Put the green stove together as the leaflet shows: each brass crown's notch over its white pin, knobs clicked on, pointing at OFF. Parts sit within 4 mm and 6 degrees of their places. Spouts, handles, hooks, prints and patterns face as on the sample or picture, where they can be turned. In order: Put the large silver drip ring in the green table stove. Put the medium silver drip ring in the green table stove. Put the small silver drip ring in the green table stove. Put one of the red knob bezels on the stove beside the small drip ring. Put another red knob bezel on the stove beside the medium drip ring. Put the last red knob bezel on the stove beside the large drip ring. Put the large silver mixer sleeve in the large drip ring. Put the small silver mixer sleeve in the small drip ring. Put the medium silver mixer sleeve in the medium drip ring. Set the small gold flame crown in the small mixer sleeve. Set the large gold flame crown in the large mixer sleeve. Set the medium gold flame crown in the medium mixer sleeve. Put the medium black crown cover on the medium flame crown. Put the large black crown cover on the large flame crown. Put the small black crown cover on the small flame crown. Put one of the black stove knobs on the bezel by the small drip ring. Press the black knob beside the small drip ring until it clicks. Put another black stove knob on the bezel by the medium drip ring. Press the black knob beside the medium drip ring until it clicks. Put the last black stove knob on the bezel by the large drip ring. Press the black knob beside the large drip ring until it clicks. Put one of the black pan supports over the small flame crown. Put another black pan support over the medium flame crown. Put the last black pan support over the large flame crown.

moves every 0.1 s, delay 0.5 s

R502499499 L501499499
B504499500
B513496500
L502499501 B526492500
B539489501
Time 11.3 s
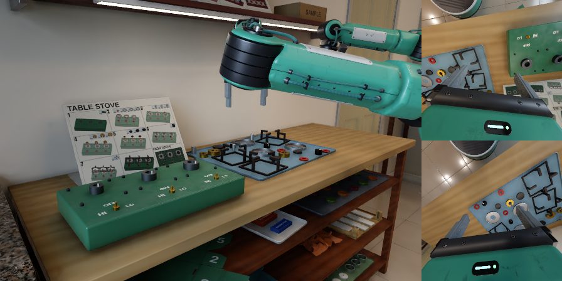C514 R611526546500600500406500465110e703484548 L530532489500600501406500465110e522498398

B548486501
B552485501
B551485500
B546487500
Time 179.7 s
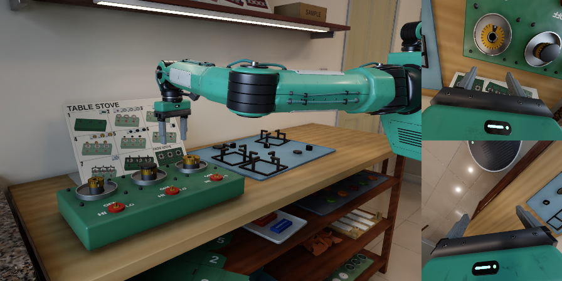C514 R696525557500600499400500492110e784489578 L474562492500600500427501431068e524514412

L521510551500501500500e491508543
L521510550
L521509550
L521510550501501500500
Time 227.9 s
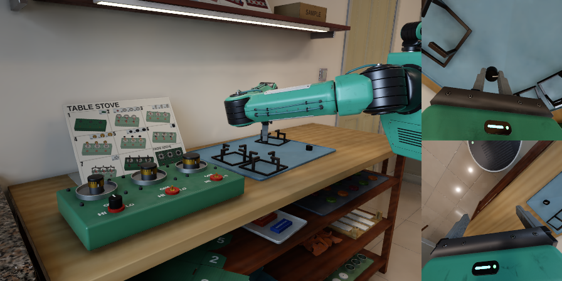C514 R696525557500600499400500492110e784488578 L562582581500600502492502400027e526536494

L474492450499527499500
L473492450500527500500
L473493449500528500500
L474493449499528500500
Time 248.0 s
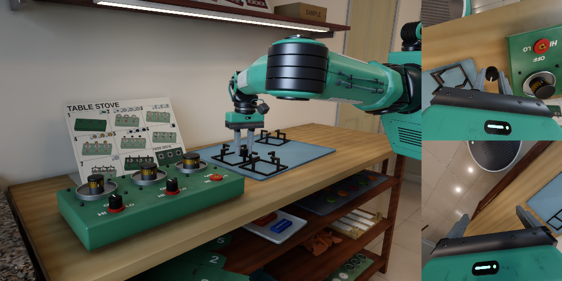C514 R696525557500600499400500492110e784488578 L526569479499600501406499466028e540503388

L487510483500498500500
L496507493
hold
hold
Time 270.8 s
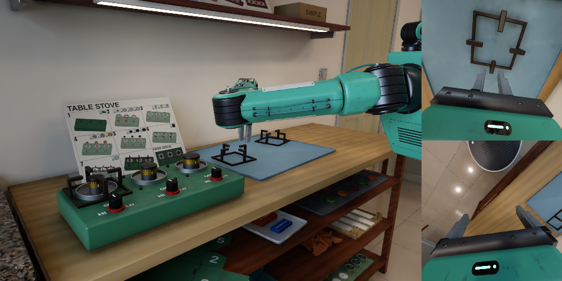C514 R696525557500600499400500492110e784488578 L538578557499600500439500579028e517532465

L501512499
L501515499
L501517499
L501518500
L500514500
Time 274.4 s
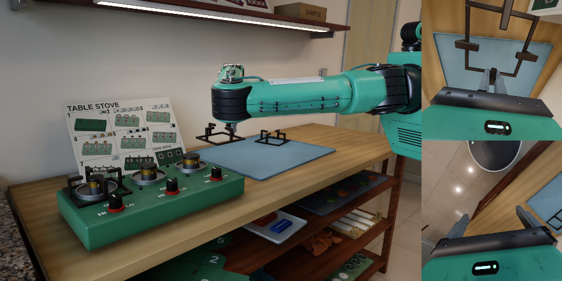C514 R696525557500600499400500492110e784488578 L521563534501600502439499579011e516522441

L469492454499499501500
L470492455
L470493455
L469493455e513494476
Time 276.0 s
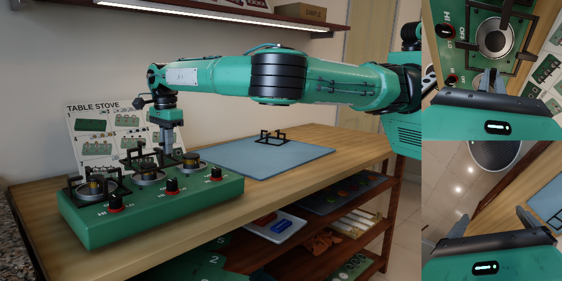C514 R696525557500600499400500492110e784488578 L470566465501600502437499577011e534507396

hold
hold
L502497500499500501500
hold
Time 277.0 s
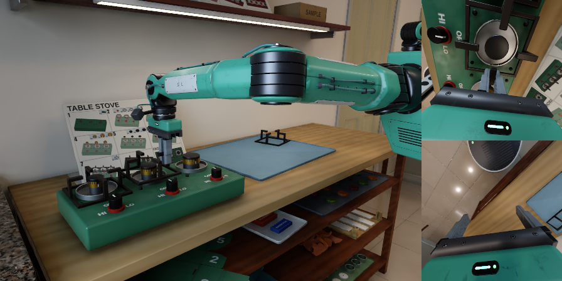C514 R696525557500600499400500492110e784488578 L470571464501600501437500577011e534506396

L501504499
L501504499
L501504499
L501504499500500500517
hold
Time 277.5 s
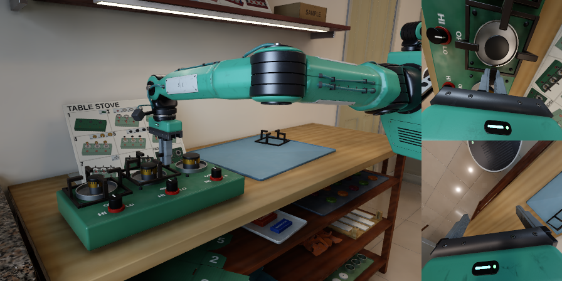C514 R696525557500600499400500492110e784488578 L469572464500600500437499577011e534506396

hold
hold
hold
hold
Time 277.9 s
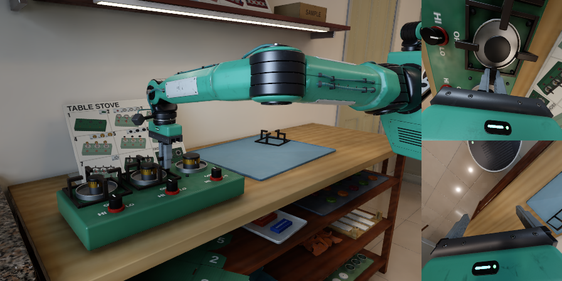C514 R696525557500600499400500492110e784488578 L469575464500600501437499577011e534506396

L501490500
L502479500e500504499
L503465501
L505457505
L513459517
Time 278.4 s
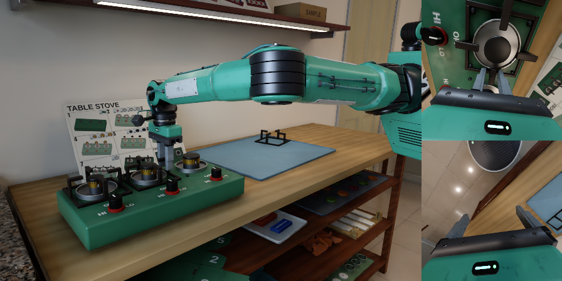C514 R696525557500600499400500492110e784488578 L469575464500600501436499577028e534506396

L522468531
L530481541
L533490546499499500500
L534497547500498500500
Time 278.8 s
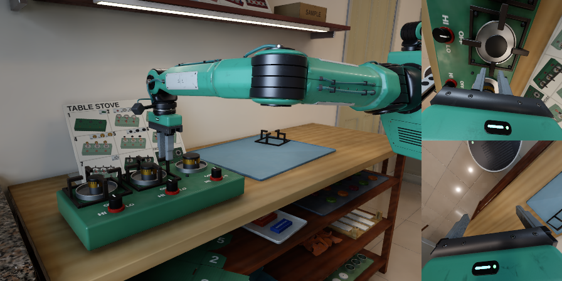C514 R696525557500600499400500492110e784488578 L470565464499600501437499577028e534507395

L535501548500498500500
L535504546500498500500
L535505547500498500500
L535506547501498500500
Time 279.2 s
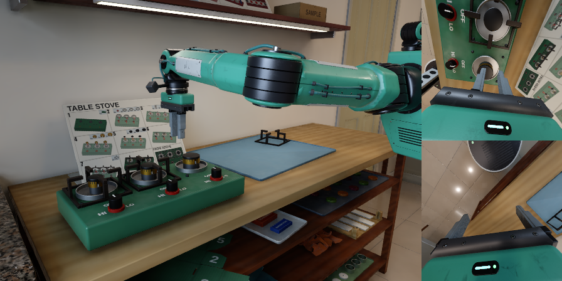C514 R696525557500600499400500492110e784488578 L479554478499600500436499577028e532508399

L535506548501498500500
L535505548500498500500
L534505547500498500500
L534505547500498500500
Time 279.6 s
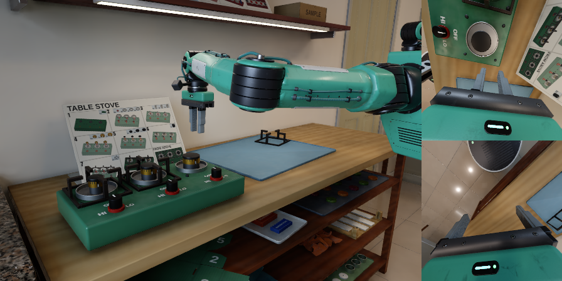C514 R696525557500600499400500492110e784488578 L493555497499600500434500575028e526511408

L535505547500498500500
L535505547501498500500e493511549
L535506547501498500500e496510551
L535505548501498500500
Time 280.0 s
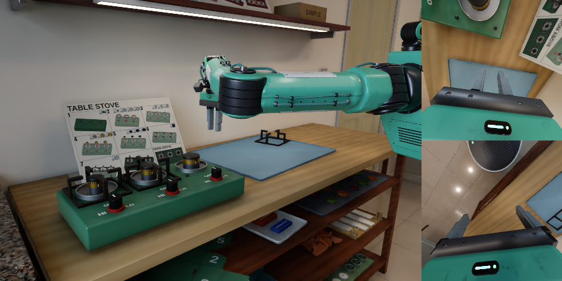C514 R696525557500600499400500492110e784488578 L507558517499600500432500573028e520517423

L534506547500498500500
L534506547500498500500
L535506548500498500500
L535505547501498500500
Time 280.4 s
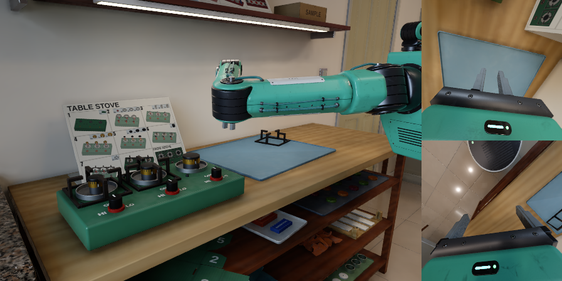C514 R696526557500600499400500492110e784488578 L522561537499600500429499571028e516523443

L535505547501498500500
L534505546501498500500
L534506547500498501500e520502552
L533506547500498501500
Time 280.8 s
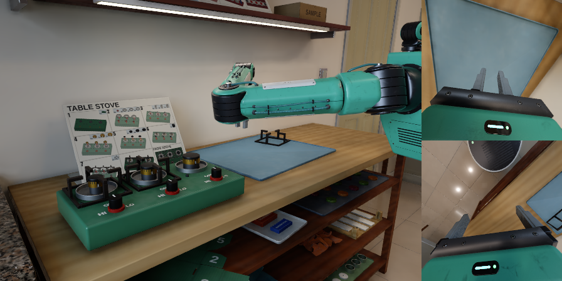C514 R696525557500600499400500492110e784488578 L536563557499600500427500569028e517528465

L534505548501498500500
L534505547501498500500
L534506546501498500500
L534506547501498500500
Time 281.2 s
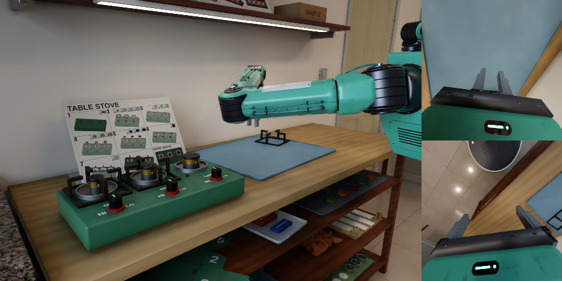C514 R696525557500600499400500492110e784488578 L550566577500600500425500567028e523532487

L534506547501498500500
L534506547501498501500
L533508546
L531510544501499500500e548494539
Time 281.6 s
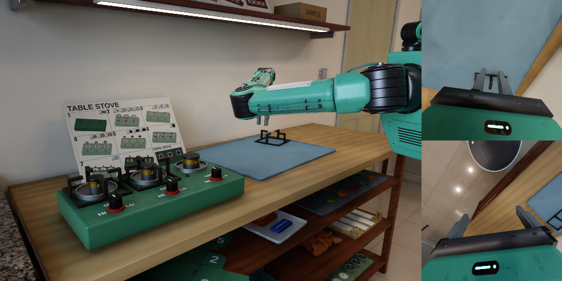C514 R696525557500600499400500492110e784488578 L564569597499600499423500564028e533532508

L528512541501499500500e549493535
L520512529
L512512517
L504508507
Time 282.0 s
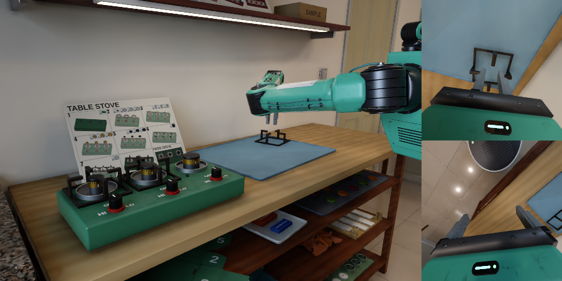C514 R696525557500600499400500492110e784488578 L578572616499600499422500562028e549532526

hold
hold
hold
hold
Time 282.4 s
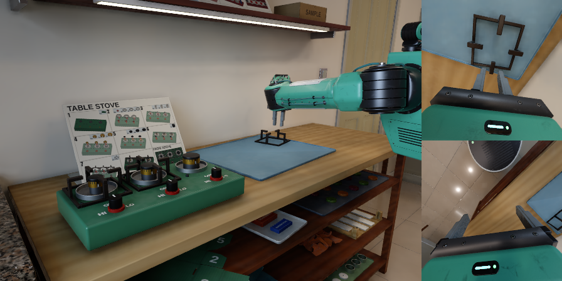C514 R697526557500600499400500492110e784488578 L589577631499600499421500561028e568530540

hold
L498499498
L498500497
hold
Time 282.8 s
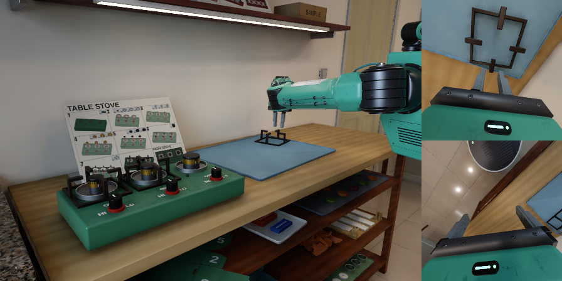C514 R696525557500600499400500492110e784488578 L590579633499600500421499561028e570531541

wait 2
L499502498500500499500
L500507497501499498500
L499513497
L499516498
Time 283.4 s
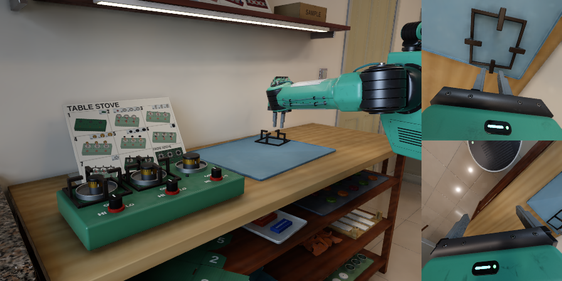C514 R696525557500600499400500492110e784488578 L590579632499600500421499561028e570531541

L499518499
L500518499
L500512498
L500506498
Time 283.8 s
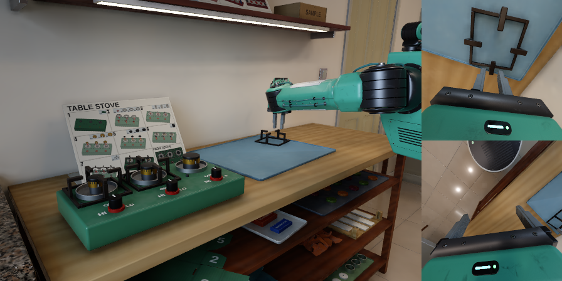C514 R696525557500600499400500492110e784488578 L590581632501600501421500561028e569532540

hold
hold
L500499499500500500472
hold
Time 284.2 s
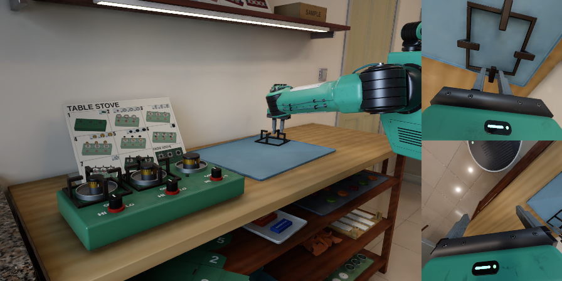C514 R696525557500600499400500492110e784488578 L589589632501600501420500561028e570536540

hold
hold
hold
hold
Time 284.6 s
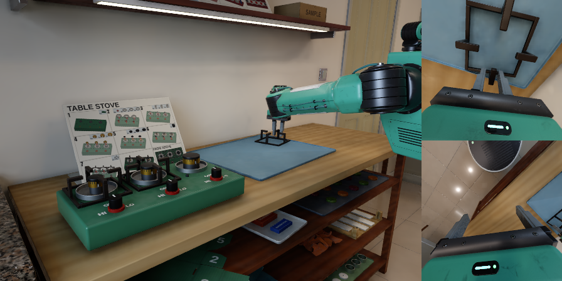C514 R696525557500600499400500492110e784488578 L589590632501600501420500561026e570537540

L500490498
L498481497
L492468489
L484460478e475485488
L475461467500497500500e462486478
L469471459499493500500
L466481454499490500500
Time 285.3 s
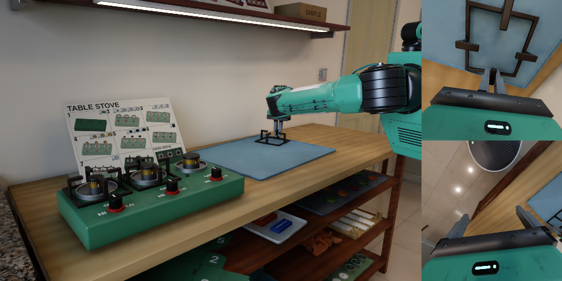C514 R696526557500600499400500492110e784488578 L590589632501600501420500561011e570537540

L465485453499488500500
L464489452499487500500
L464491452499486500500
L464491451499486500500
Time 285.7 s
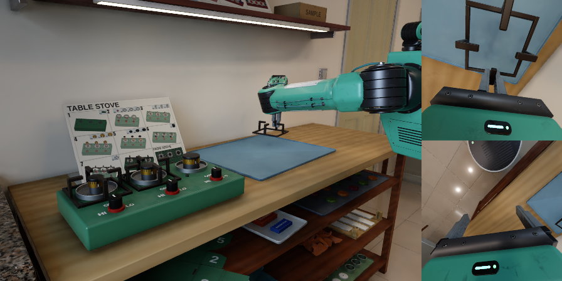C514 R696525557500600499400500492110e784488578 L584576625501600502419500559011e559532534

L464492451499486500500
L464492451499486501500e473498454
L465492452498486500500e476495454
L464492452498485500500
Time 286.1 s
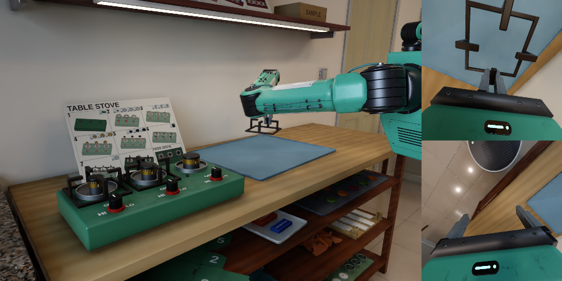C514 R696525557500600499400500492110e784488578 L570570607501600502411500545011e541533518

L464492452499485500500
L464492452499486500500
L465492452499486500500
L465492452499486500500
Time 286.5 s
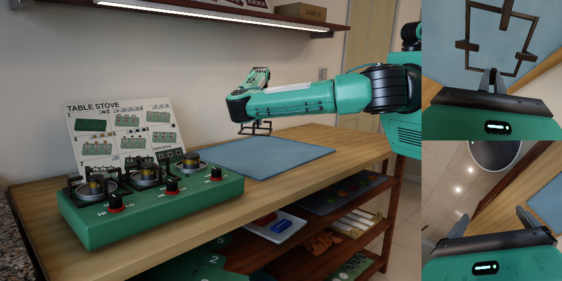C514 R696525557500600499400500492110e784488578 L554567587501600502404500527011e528534499

L465492452499486500500
L466492453499486500500
L466492453499486500500
L466492453499486500500
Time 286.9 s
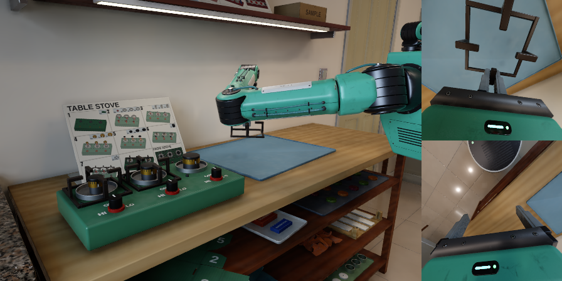C514 R696525557500600499400500492110e784488578 L539565568501600502400500506011e520532478

L465491453499486500500
L465491452499486500500
L466491453499486500500
L467492454499486500500
